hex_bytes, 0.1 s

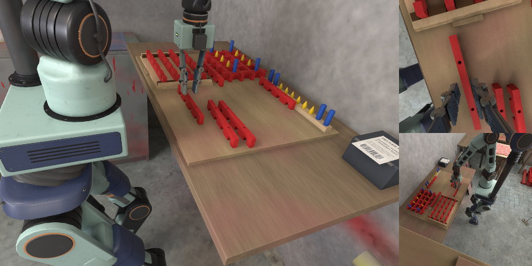R 4 332 682, 0 100 1, 93 0 38, 24. Base. Camera 1273, 6 59 80, 100 -10 0

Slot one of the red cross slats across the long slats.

7FB80481080B8007FFD45800800800
